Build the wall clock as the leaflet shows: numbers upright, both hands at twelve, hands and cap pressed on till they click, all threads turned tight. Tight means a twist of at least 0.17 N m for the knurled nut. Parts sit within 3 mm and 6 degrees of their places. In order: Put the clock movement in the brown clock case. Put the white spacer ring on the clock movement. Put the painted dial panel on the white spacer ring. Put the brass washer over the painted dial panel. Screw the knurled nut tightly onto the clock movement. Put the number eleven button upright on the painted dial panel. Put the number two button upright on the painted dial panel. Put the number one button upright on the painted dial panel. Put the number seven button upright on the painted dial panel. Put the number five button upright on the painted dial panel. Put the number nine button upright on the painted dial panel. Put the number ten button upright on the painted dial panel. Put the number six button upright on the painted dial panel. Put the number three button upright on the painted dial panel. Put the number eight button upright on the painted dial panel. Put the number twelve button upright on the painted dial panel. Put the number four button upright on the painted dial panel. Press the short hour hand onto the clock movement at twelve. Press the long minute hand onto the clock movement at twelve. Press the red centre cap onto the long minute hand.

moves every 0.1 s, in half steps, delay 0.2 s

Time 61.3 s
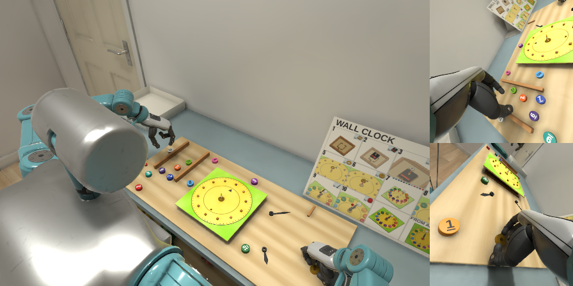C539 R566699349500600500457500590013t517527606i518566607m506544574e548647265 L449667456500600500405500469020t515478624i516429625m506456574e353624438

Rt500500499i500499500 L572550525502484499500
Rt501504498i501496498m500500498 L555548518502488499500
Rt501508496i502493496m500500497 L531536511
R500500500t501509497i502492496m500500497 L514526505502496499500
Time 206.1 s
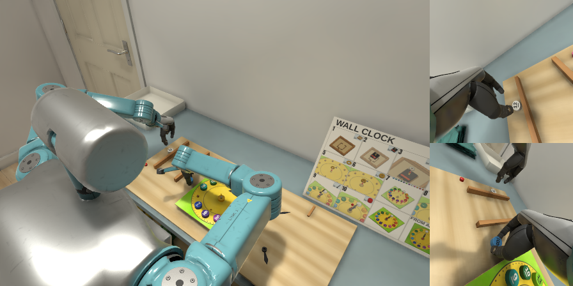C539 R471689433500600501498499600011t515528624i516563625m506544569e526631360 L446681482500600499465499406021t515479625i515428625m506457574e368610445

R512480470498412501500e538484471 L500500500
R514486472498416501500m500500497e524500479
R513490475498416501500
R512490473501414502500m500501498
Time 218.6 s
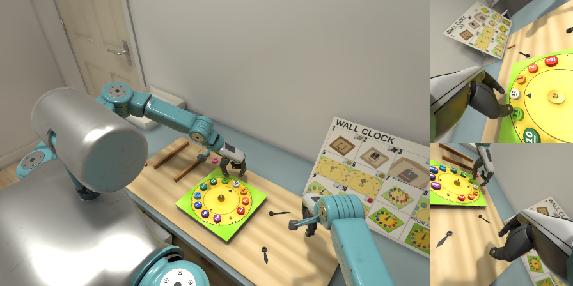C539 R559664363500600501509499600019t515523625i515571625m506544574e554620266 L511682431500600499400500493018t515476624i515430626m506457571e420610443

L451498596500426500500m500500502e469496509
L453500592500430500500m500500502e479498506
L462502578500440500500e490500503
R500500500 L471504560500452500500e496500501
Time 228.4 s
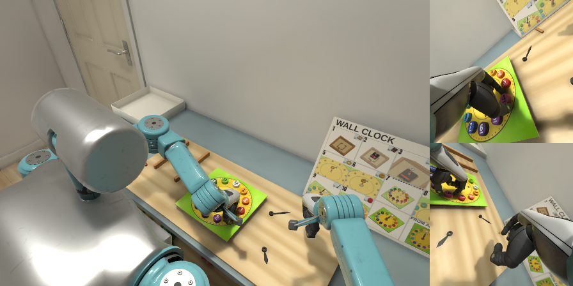C539 R558664363500600500509500600013t517527606i518567607m506544575e554620266 L508688388500600500457500410015t515474624i515432625m507456563e451628420

L500498500i500499500m500502507
L501496502t500503500m500501508
L500492500i500499500
L500486500i500499500m499499504
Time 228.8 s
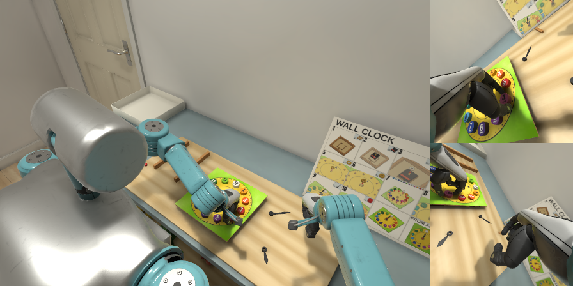C539 R558664363500600500508500600013t517527606i518567607m506544575e554620266 L508687388500600500457500410015t515475624i515431625m507457567e450631421

R500500500500502500500 L495476504500502500500
R497502500500512500500 L485468517500506500500
R493504501499524498500 L472464529500512500500m500500501
R487506500497540500500 L455464547500518500500m500500501e448452558
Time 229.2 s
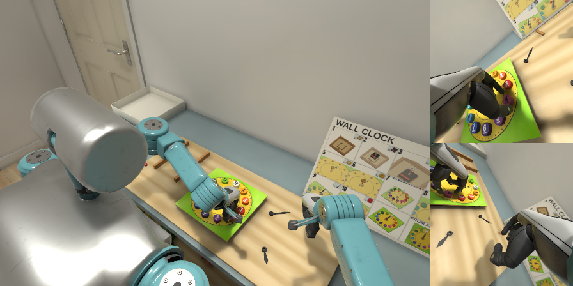C539 R558664363499600501509500600014t517527606i518567607m506544575e554620266 L508684388500600500457500410018t515477624i515430625m506457573e450629421

R482510499498556501500 L441464564500522500500e422446573
R476512501500574500500 L426466577498528501500e391458582
R471514502500586500500 L416468585498532501500e364470582
R467516503500592500500 L411472591498534501500e344484570
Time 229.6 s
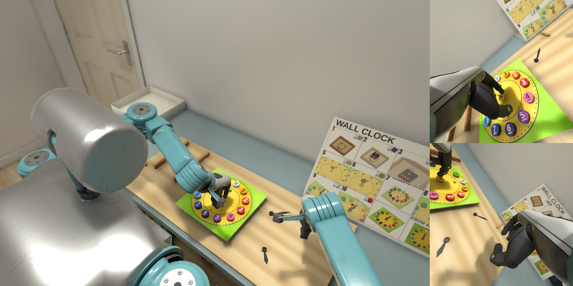C539 R556666362499600499536501593014t517527606i518567607m506544575e554620267 L499677398500600501446501416018t515477624i515429625m506457574e439621433

R466520501500594500500e528504605 L411476591500534500500e330496551
R461522502499594498500e523506624 L411480591500532500500
R453528501499592498500e512508637 L413482593500532500500
R443540501497592500500e500502644 L411484594498534501500
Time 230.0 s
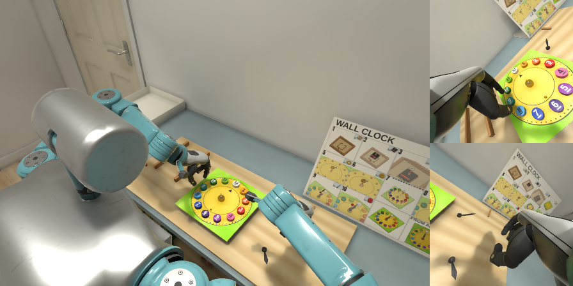C539 R549669363499600500586501552014t517527606i518567607m506544575e559622282 L481671416500600500427500432018t515477624i515429625m506457574e406617448

R438548502497582500500e486486639 L411484594498534501500
R440554501497556500500e480482611 L410484593500534500500
R452552499497532500500e482492577 L416486588500532500500
R472540499498514501500e487500543 L431488574502526499500
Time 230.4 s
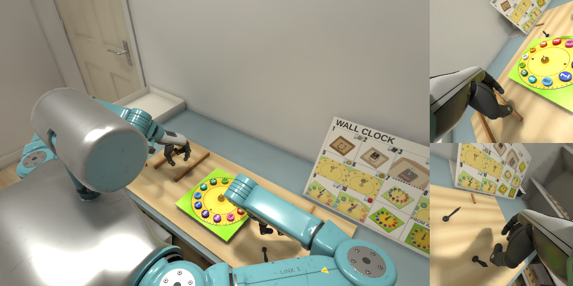C539 R538677363500600501599501490014t517527606i518567607m506544575e560621310 L462667436500600499412500452018t515477624i515429625m506457574e369617446

R489526499e493502518 L446492557503522500500
R497512500e498500504 L462496539501516502500
L476498524500510503500
hold
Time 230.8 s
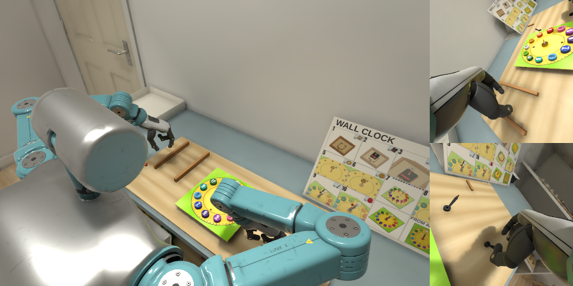C539 R531686363500600500597500475014t517527606i518567607m506544575e557621321 L446664452501600500405501470018t515477624i515429625m506457574e351618437

L497502502500500500500
hold
hold
R503514500e500496503
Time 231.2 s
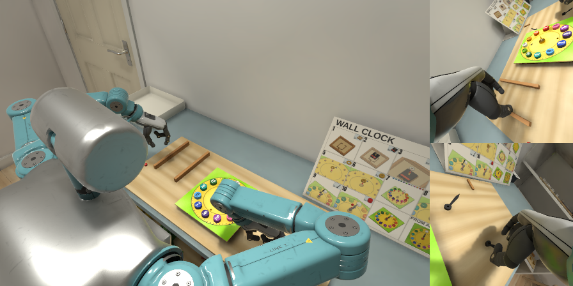C539 R531686363500600500597500476014t517527606i518567607m506544575e557620321 L443664455501600499403500474018t515477624i515429625m506457574e349618436

R507528502e496490511
R507540502499500498500
R504546502
R502542499
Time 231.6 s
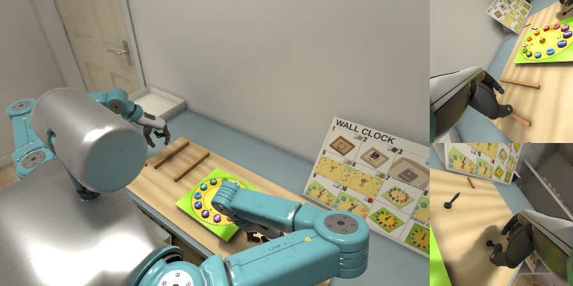C539 R532689363500600500597500476014t517527606i518567607m506544575e556620322 L443664455501600499403501474018t515477624i515429625m506457574e349618436

R500532500
R500520500
R500512500
hold
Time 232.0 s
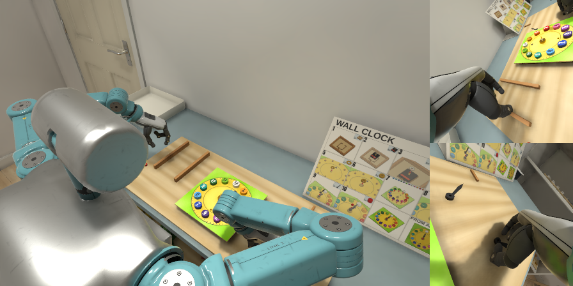C539 R532698363500600499597500476014t517527606i518567607m506544575e556624324 L443664455501600499403501474018t515477624i515429625m506457574e349618436

hold
hold
Rt500505500i500496500 L513500500500506500500
L528502501500512500500
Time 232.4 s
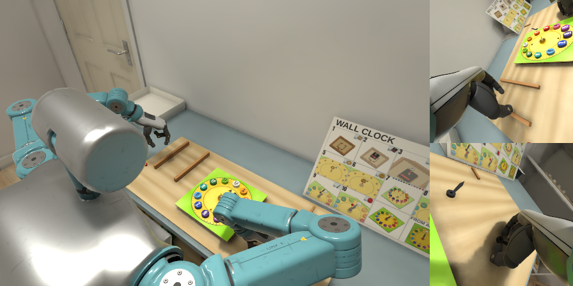C539 R532699363500600500597500476014t517527606i518567607m506544575e556625324 L443664455501600499403501474018t515477624i515429625m506457574e349618436

Ri500496500 L548504501500520500500
Ri500495500 L566504500500526500500
L590504499500536500500
Rt501501500i501495500 L608506500500544500500
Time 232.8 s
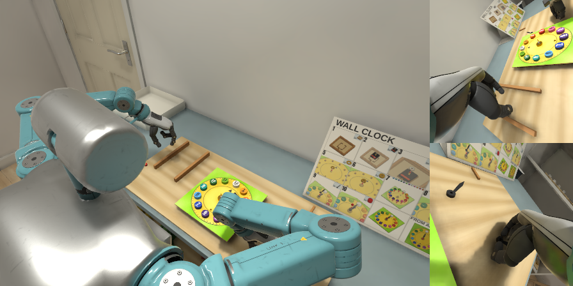C539 R532699363500600500597500476007t517531606i518563607m506544575e556625324 L451665455500600499401500485018t515477624i515429625m506457574e354618439

Rt501502500i501495500 L618508499502548499500
Rt500503500 L618510499502548499500
Rt500500499i500499499m500500499 L616510499502548499500
Rt500503498i500497498m500500497 L614512500502548499500e642512497
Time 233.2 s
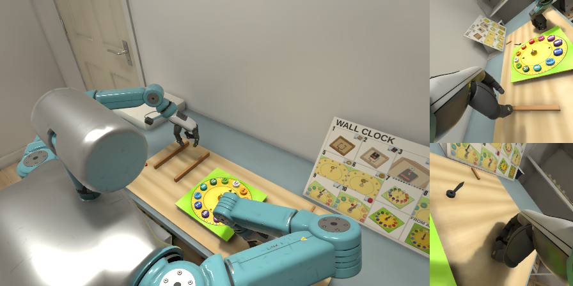C539 R532699363500600500597500476003t518533606i519558608m506544575e556625324 L474666455500600499401500517018t515477624i515429625m506457574e377619448

R500496500t501506497i501494496 L601512500502542499500
R500488500t501507497m500500497 L583508499502534499500
R498476501500498500500t501507497i502492497m500500497 L556508500502522499500
R495468506500490500500m500500497 L537508502502514499500
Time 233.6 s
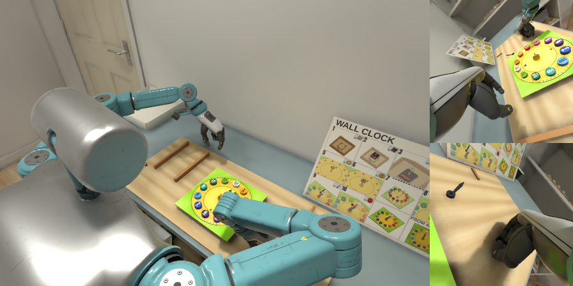C539 R532698363500600499597500476002t518533606i518558607m506544572e556625324 L496668455500600499412500548018t515477624i515429625m506457574e407621448

R486464518500472500500t500507497i501492496m500500497e499470506 L520506503502508499500
R479466532500452500500m500500497e497464510 L508504501
R469470544500434500500e498468507
R463472554500422500500m500500497e495466506
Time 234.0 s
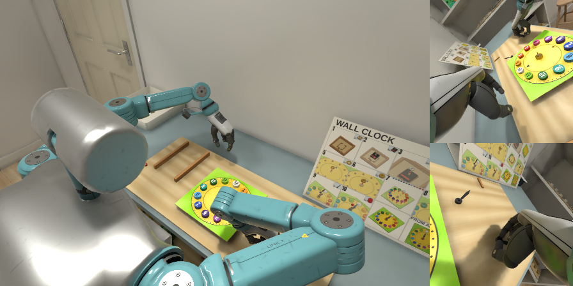C539 R531692366500600500599500490002t518534606i519558608m506544568e556621324 L504670455500600499418501557018t515477624i515429625m506457574e420623444

R463476557501416502500e498464497 L500500500
R463480557501414502500m500500497e500468490
R462484555501414502500e504476482
R462486555500414500500e504482482
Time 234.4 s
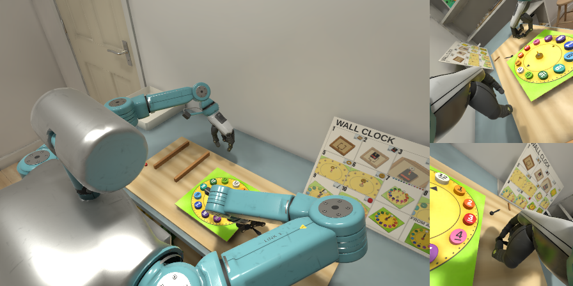C539 R523686377500600500589500546002t518534606i518558608m506544565e555613325 L504670455500600500418501557018t515477624i515429625m506457574e421623444

R463486557501414502500m500501499e501482484
R463490557501416502500e500484490
R463490557501416502500e498482497
R461492558501414502500e493478508
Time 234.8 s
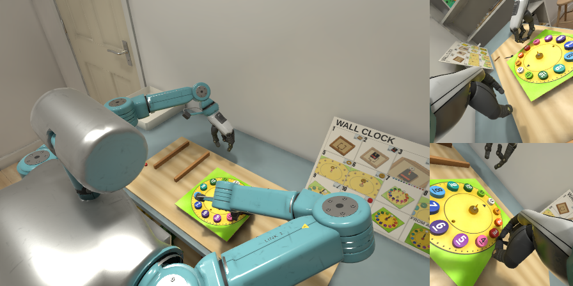C539 R515683389501600499545500589002t518534606i518557608m506544563e555608323 L504670455500600500418501557018t515477624i515429625m506457574e420623444

R463494557500414503500e482472526
R463498554500416503500
R470500549501428504500e475478542
R476500541502444503500e483502536
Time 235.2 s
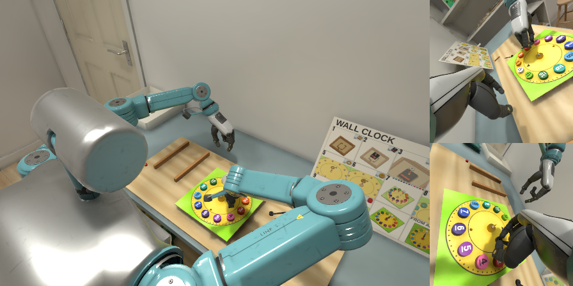C539 R507682401501600499483501599002t518534607i518557608m506545563e553603325 L504670455500600500418501557018t515477624i515429625m506457574e420623444

R485504529503462500500e491518527
R491508517501476502500e496522518
R495506509501488502500
L500500500
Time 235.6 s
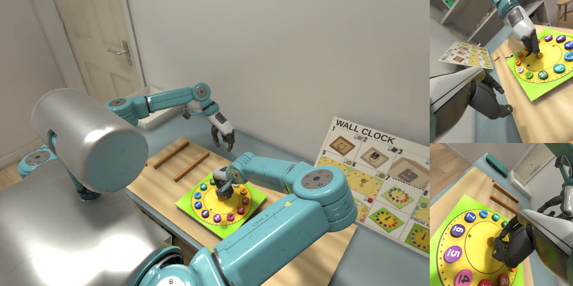C539 R502683408500600500449500586003t518533607i518557608m506545563e549602333 L504670455500600500418501557018t515477624i515429625m506457574e420623444

hold
hold
hold
R499502498
R499506498499500498500
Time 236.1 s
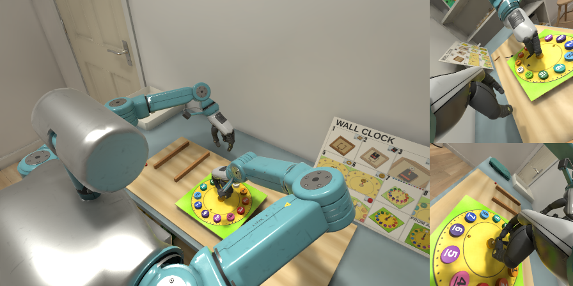C539 R501683409499600500446500584003t518533607i518557608m506545563e549603334 L504670455500600500418501557018t515477624i515429625m506457574e421623444

R498508501
R498510501
R500512500
R502512499
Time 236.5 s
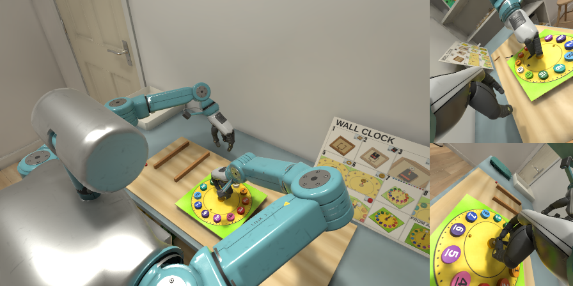C539 R501684409500600500446500584003t518533607i518557608m506545563e549604335 L504670455500600500418501557018t515477624i515429625m506457574e421623444

R500512500
R500512500
R500512500
R499514498
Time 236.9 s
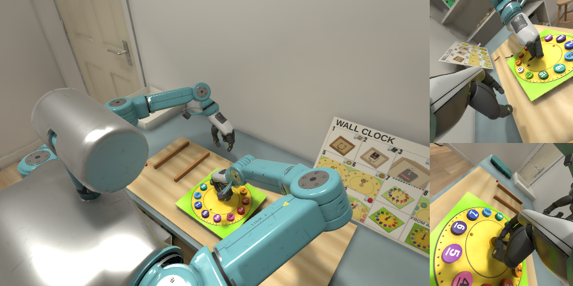C539 R501687409500600500446500584003t518533607i518557608m506545563e549605335 L504670455500600500418501557018t515477624i515429625m506457574e421623444

R499510498
hold
hold
R500500500
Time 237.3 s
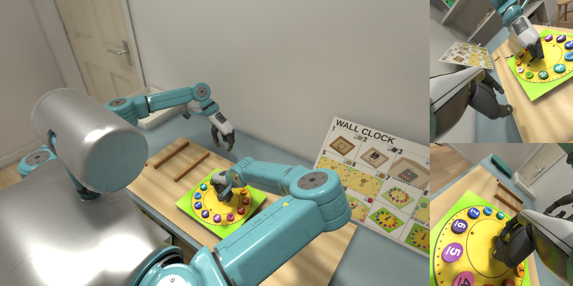C539 R501688409500600500446500584003t517534606i518558608m506545563e549606336 L504670455500600500418501557018t515477624i515429625m506457574e421623444

hold
hold
hold
hold
